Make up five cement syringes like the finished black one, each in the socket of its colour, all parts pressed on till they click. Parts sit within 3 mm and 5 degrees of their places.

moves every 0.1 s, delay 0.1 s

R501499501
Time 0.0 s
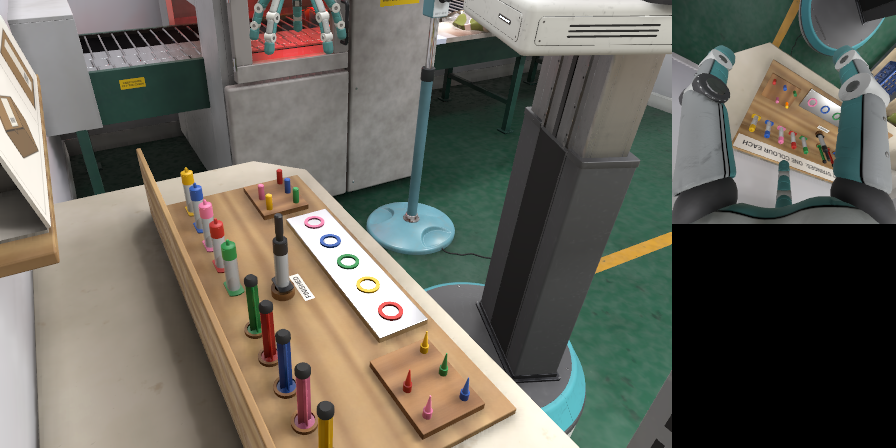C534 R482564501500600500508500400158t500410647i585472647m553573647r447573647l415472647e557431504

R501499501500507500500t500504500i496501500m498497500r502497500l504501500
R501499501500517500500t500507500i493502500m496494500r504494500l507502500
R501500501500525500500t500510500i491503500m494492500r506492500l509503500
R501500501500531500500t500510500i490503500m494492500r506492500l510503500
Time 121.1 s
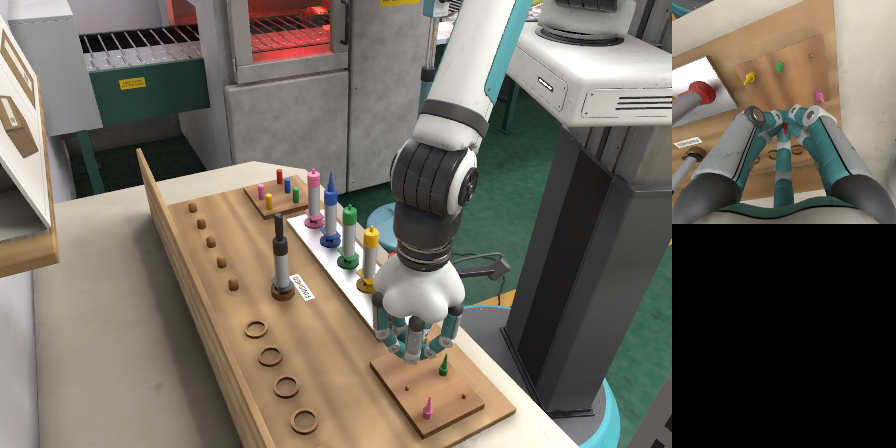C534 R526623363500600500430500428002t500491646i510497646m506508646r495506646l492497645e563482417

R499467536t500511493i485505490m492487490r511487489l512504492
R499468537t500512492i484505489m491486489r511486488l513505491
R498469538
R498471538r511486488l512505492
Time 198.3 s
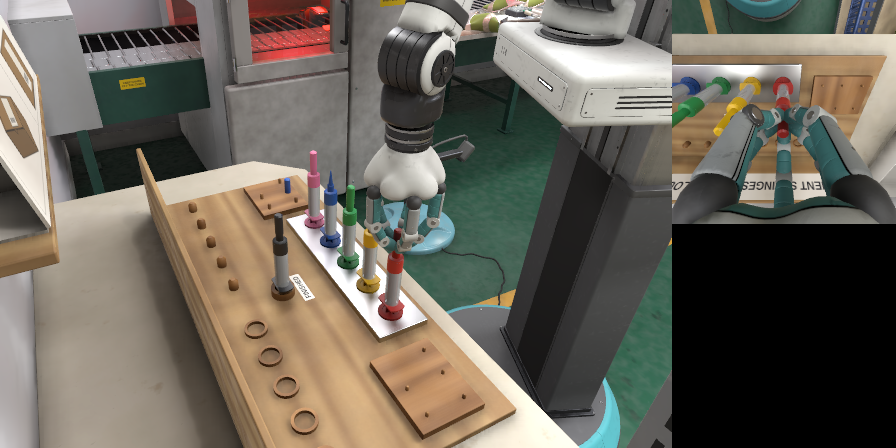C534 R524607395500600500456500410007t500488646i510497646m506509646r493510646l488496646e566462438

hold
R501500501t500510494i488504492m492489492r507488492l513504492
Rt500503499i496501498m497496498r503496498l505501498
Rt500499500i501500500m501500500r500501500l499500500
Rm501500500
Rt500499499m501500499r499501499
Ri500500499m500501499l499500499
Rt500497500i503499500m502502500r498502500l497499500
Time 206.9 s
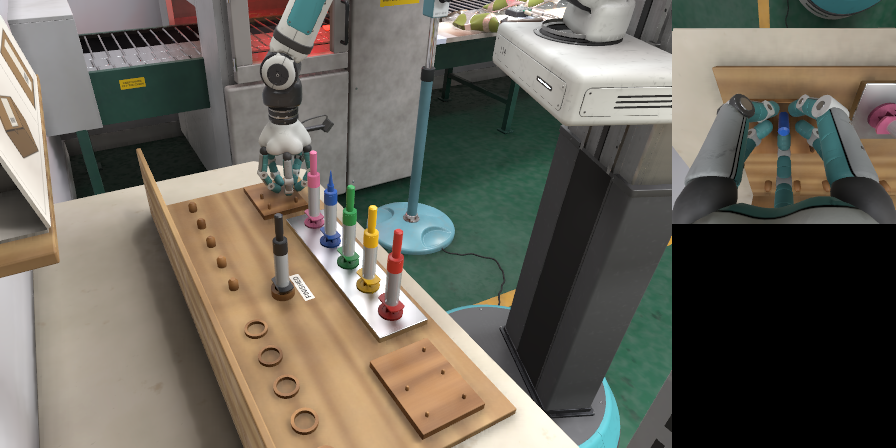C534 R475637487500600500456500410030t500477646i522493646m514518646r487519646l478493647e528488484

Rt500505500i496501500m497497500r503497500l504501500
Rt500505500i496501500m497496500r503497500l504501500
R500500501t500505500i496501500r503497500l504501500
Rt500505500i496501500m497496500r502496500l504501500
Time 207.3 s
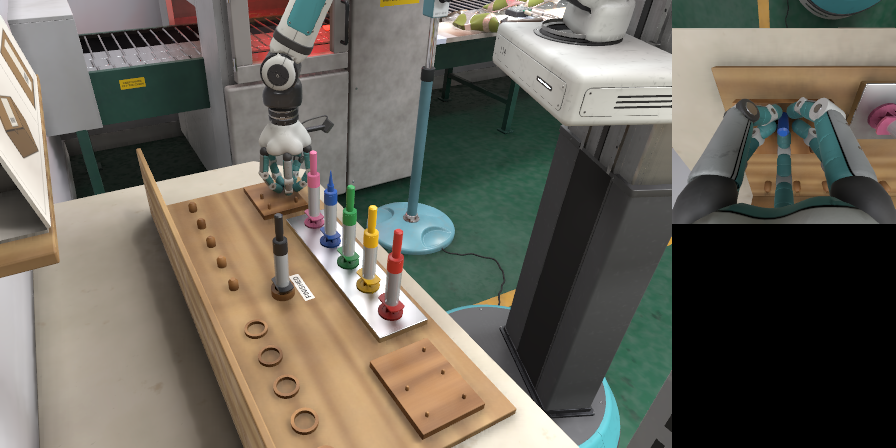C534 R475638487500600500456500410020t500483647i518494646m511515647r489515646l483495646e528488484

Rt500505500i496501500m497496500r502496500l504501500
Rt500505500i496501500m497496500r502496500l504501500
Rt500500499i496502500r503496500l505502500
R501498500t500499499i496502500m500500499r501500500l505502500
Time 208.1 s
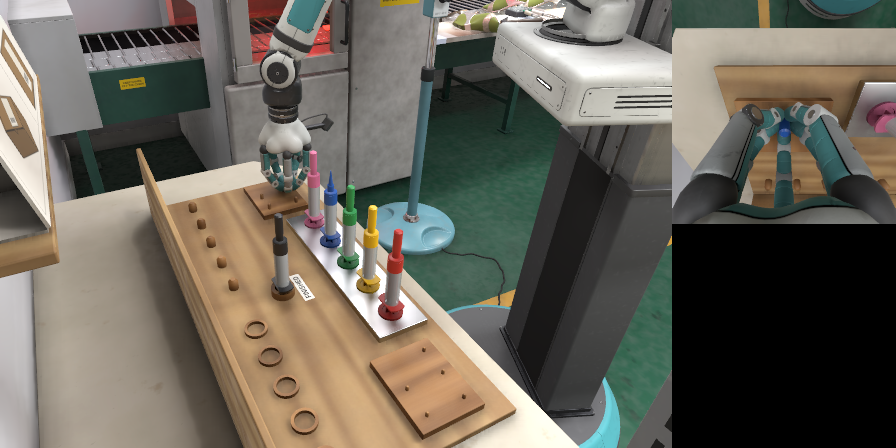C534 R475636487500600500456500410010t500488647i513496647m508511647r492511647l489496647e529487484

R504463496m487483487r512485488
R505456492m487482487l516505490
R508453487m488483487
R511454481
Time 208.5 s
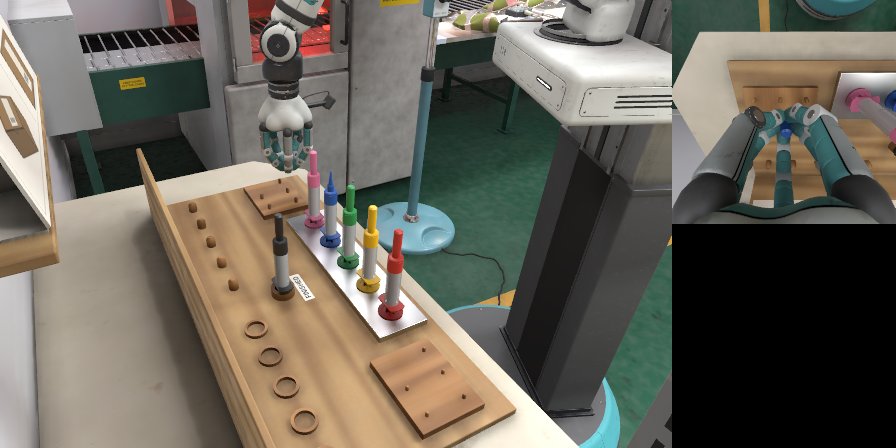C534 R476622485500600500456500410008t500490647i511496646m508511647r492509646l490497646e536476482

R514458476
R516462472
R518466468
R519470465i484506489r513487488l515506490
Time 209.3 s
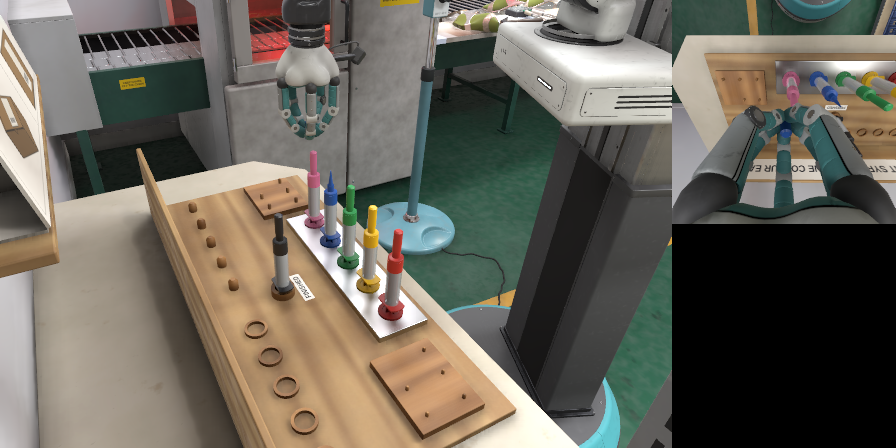C534 R490593458500600501456500410008t500490647i511496646m508511647r493510646l490497646e558455470

R520501465i485507490m487482486
R516507474
R509510485
R504509494
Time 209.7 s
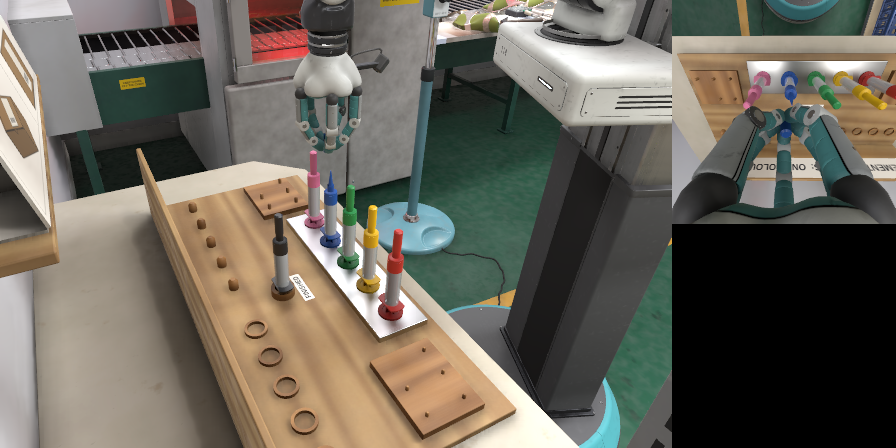C534 R498592443500600501456501410008t500490647i511497646m508511647r493510646l490497646e562454464

R502506499
hold
hold
hold
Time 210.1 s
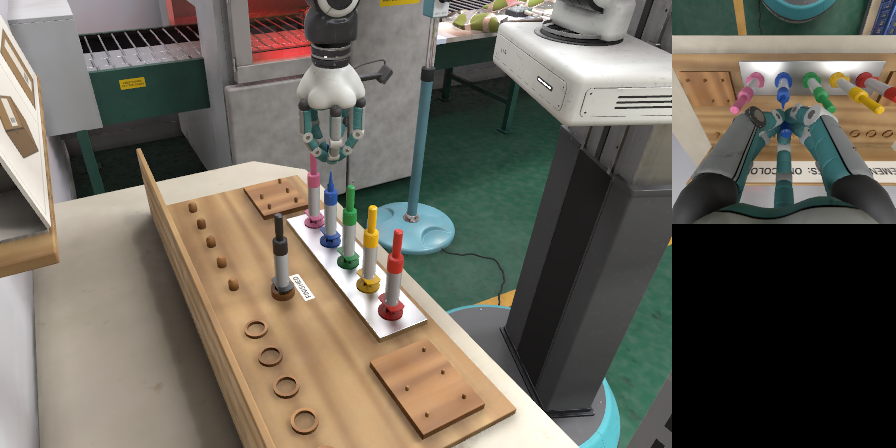C534 R499595441500600500456500410008t500490647i512497646m508511647r493510646l490497646e561455463

hold
R500504503
R500509505t500514491m486482485l513505492
R500510504
R501508502
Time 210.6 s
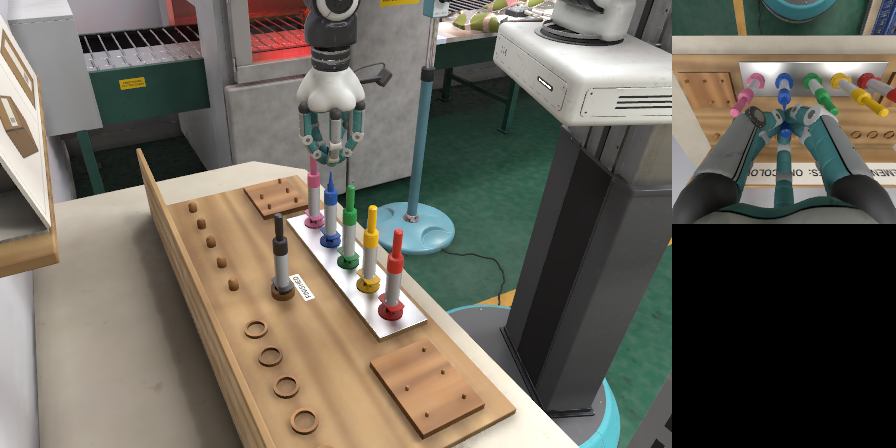C534 R499597442500600500456500410008t500490647i512497646m508511647r493510646l490497646e560456463

R501507501
R501508501
R501510501
R501512501m486481485r514488489
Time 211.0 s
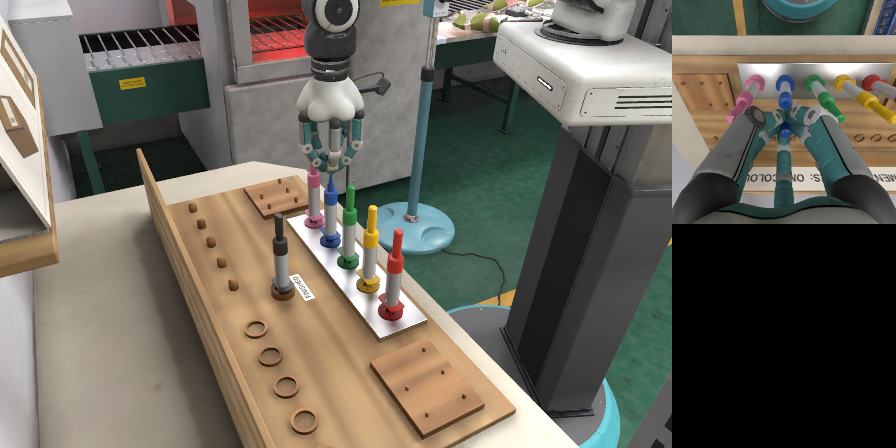C534 R499601442500600500456500410008t500490646i512497646m507511647r493510646l490497646e557458462

R501512501
R501510501
R501506501
Rt500515491i486506491r513487489l512505493
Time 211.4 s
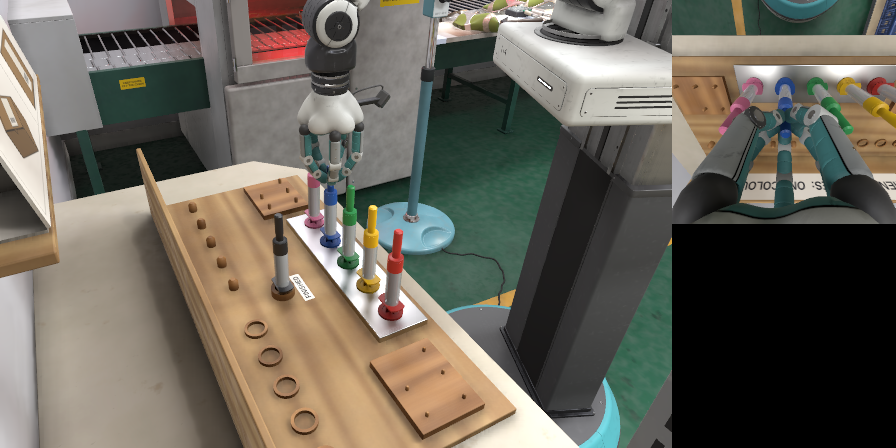C534 R499607442501600500456500410008t500490646i512497646m507511647r493511646l490497646e554460461

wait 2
Rt500508496i493503496m492490493r507493495l506502497
Rt500500499i499500500m500499500r501500500l500500499
Rt500499500i501500500m500501500r500501500l499500500
Rr500501500
Rt500499499i501500499m500500499r500501499
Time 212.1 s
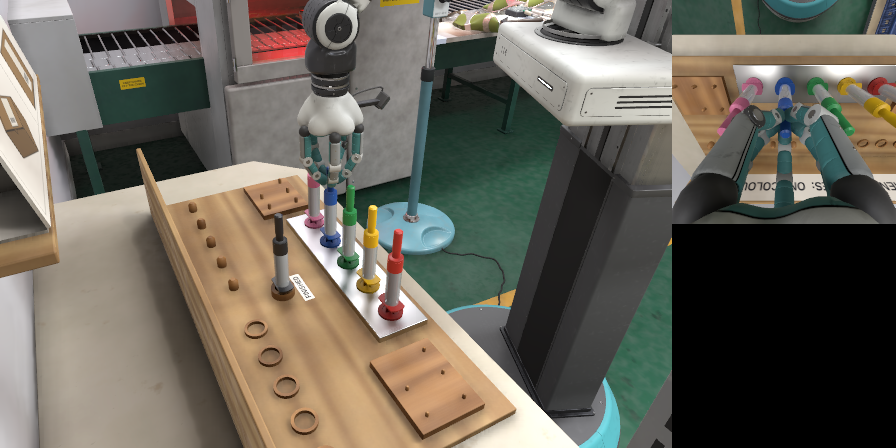C534 R499607442500600500456500410011t500489647i513496647m508512648r493512647l488497646e554460461

Rt500499500m500501500l499500500
Rt500495500i505498500m503504500r497504500l495498500
Rt500489500i509496500m505507499r494507500l490496500
Rt500489500i510496500m505507499r493507500l490496500
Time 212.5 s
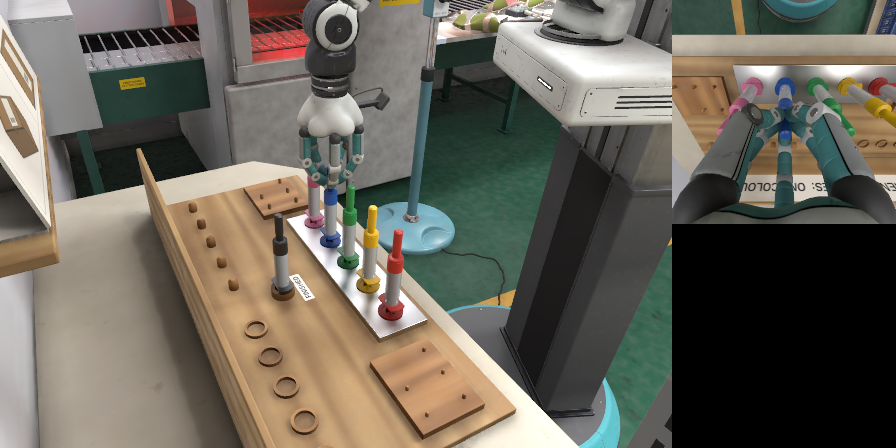C534 R499607442500600500456500410014t500487647i514496646m509514648r492513646l487497646e553461461

Rt500493500i506498500m503504499r496504500l493497500
Rt500498500i502499501m501501500r499501500
Rl499500500
R501501500
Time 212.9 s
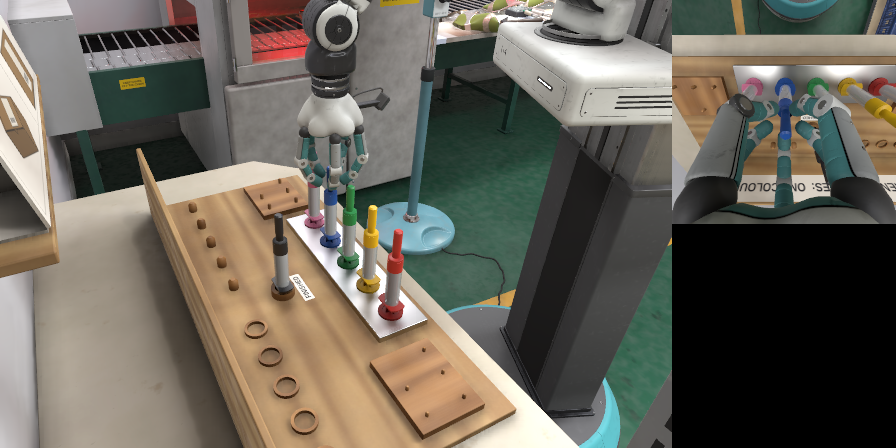C534 R499607442500600500456500410031t500477647i523493646m513519646r486519646l478493646e553461461

R502505500i499500500
R502514500
R502524501
R501530501
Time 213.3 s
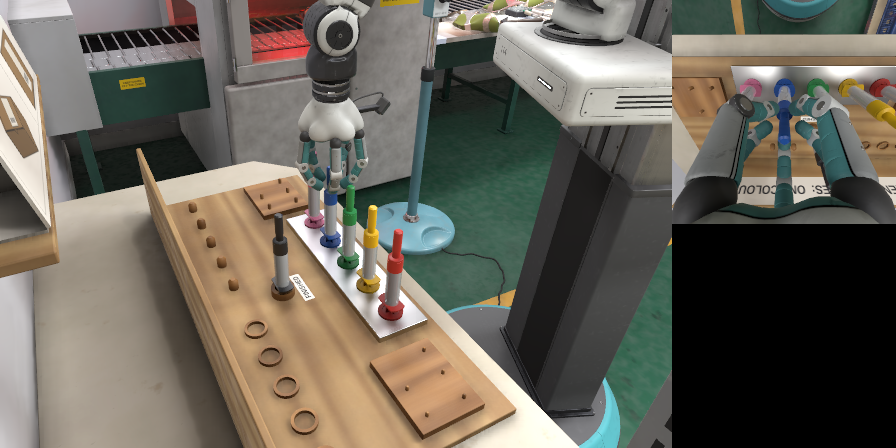C534 R499610442500600500456500410030t500477646i522493647m513519647r487519646l478493646e552462460

R501532501
R501528501
R501521501
R502516501
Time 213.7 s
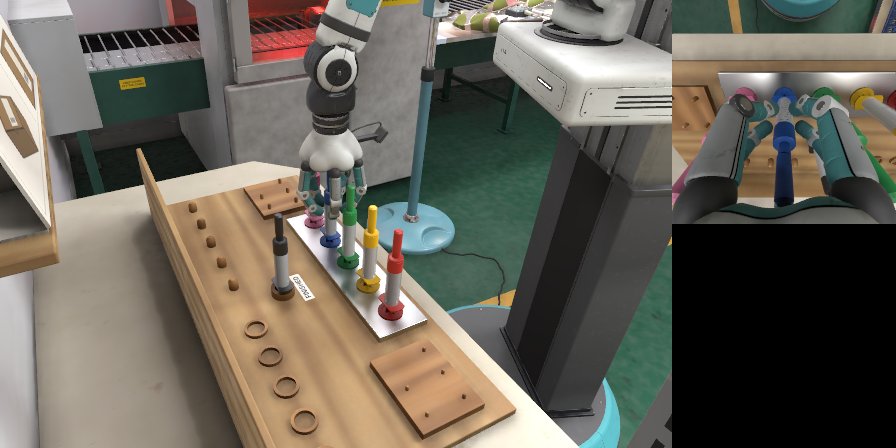C534 R499623442501600500456501410030t500477646i522493647m513519647r487519646l478493646e544470457

R503515501
R504517502
R503516502
R503516502500500499500
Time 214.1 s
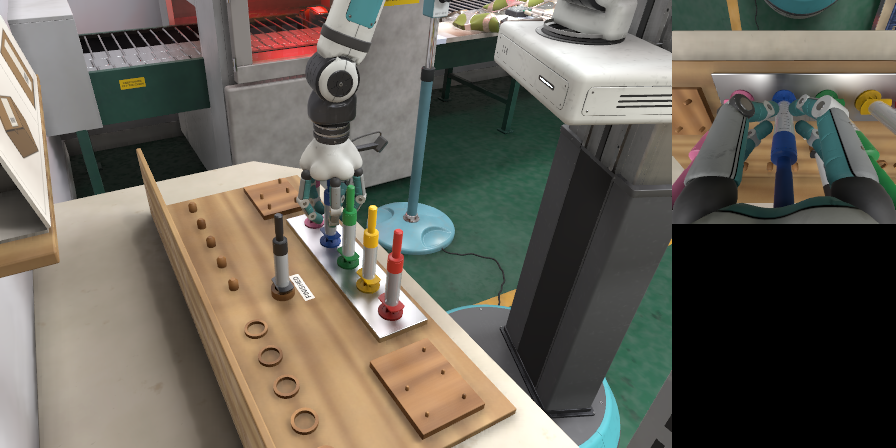C534 R499626442499600500456500410030t500477646i522493647m513519647r487519646l478493646e542473457

hold
hold
R504500502t500496500i504499500m503503500r497503500l497498500
R504482502t500493500i507498500m505506500r495506500l493497500
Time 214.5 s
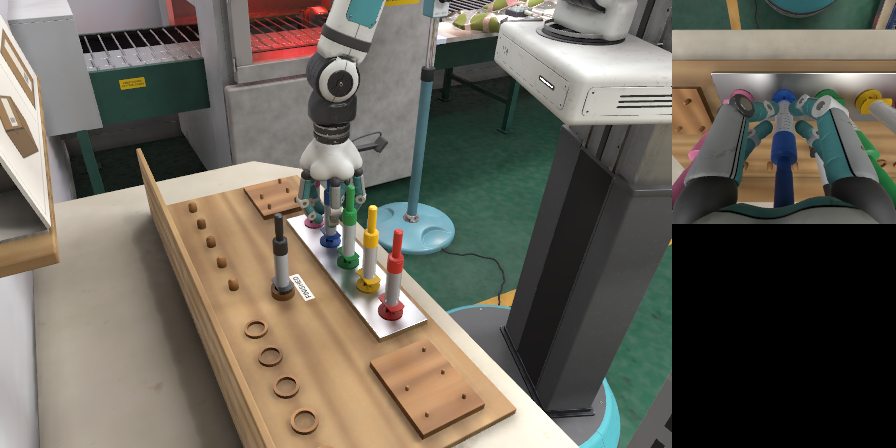C534 R499626441499600499456499410030t500477646i522493647m513519647r487519646l478493646e542473457

R501462502t500490500i510497500m506508500r494508500l490497500
R502446502t500489500i511496500m507509500r493509500l489497500
R504442503t500490500i510497500m506509500r494509500l490497500
R505443503t500493500
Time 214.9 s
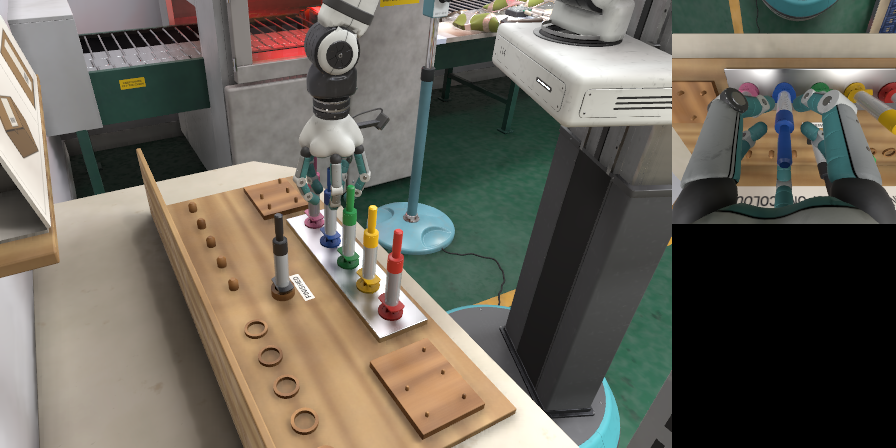C534 R499613442500600500456500410049t500467647i531490646m519526646r481526646l469490646e551463460

R510446506i504499500
R516449509
R519456511
R518464510
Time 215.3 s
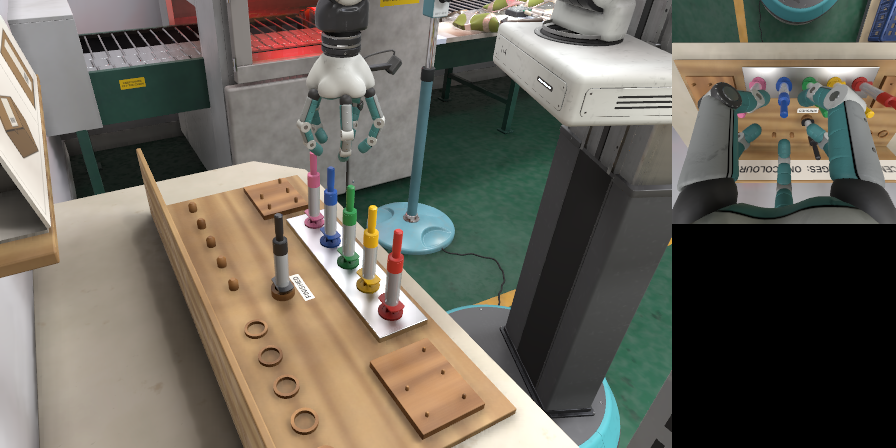C534 R503590444500600500456500410063t500460647i538488647m523532646r477532646l463488646e568451466

R514479507
R509492505
hold
hold
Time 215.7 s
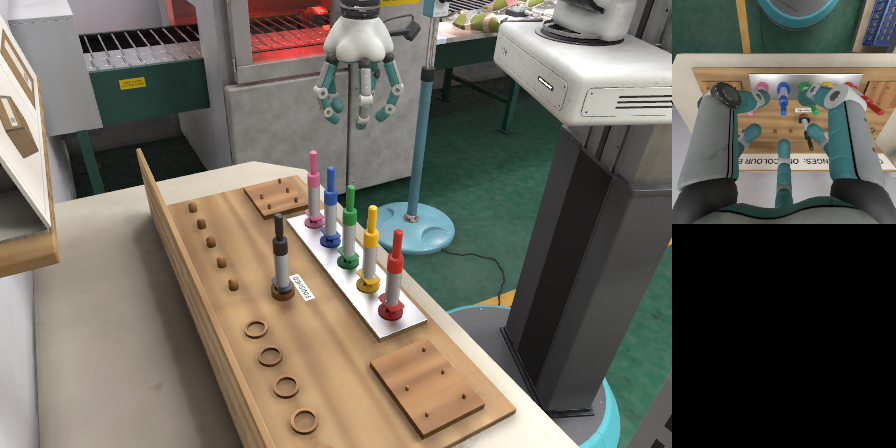C534 R509580447500600500456500410064t500460647i538488647m523532646r477532646l463488646e579446470

hold
hold
R501499502
hold
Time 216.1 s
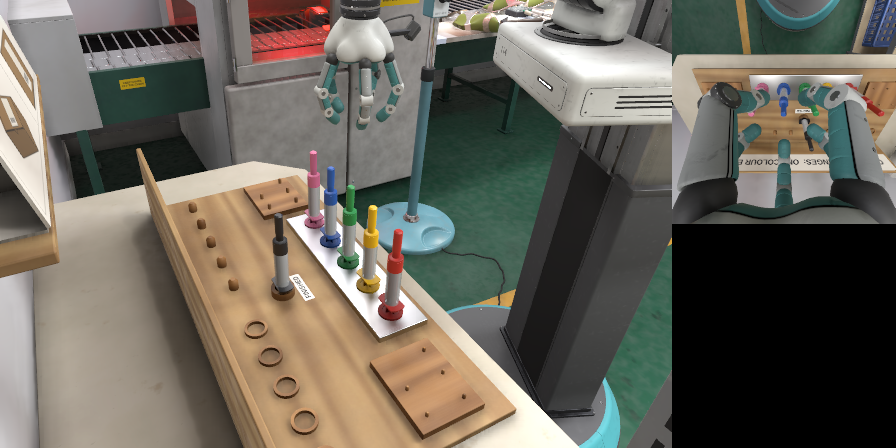C534 R509580447500600500456500410064t500460647i538488647m523532646r477532646l463488646e579446470

hold
R501499502
hold
hold
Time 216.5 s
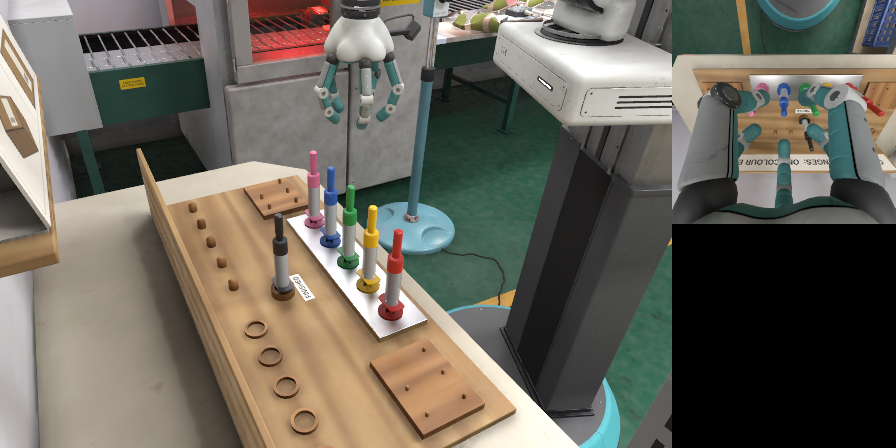C534 R509580447500600500456500410064t500460647i538488647m523532646r477532646l463488646e579446470

hold
hold
hold
hold
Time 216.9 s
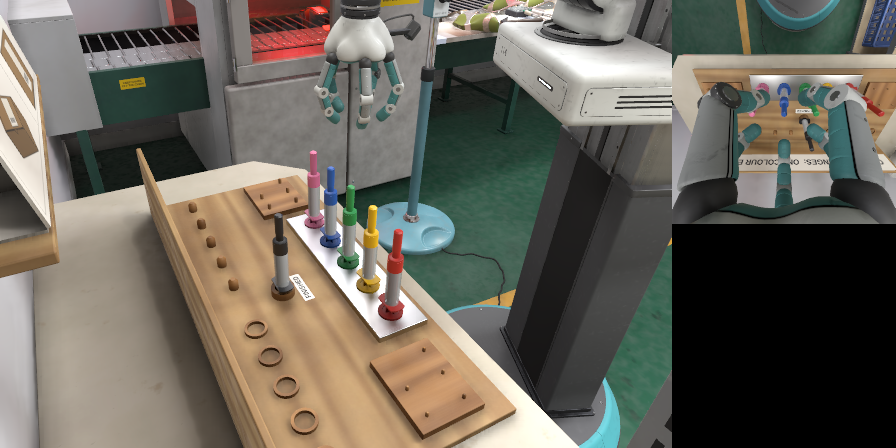C534 R509580447500600500456500410064t500460647i538488647m523532646r477532646l463488646e579446470

done
